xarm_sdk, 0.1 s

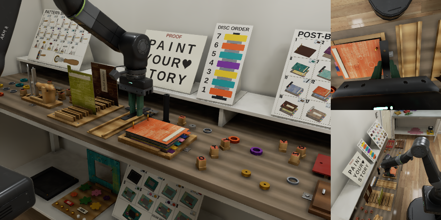R 544 -192 81, 0 0 -100, 16 99 0, 21. Base. Camera -243 -716 462, 82 43 -37, 47 -88 2
arm.set_servo_cartesian([543.6, -191.6, 80.9, 179.8, -0.1, 171.0])
arm.set_gripper_position(161)
base.move(0.0, 0.0, 0.0)

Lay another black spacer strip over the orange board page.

arm.set_servo_cartesian([540.2, -194.3, 79.0, 180.1, 0.2, 174.0])
arm.set_gripper_position(0)
base.move(-0.1, 0.1, 0.0)
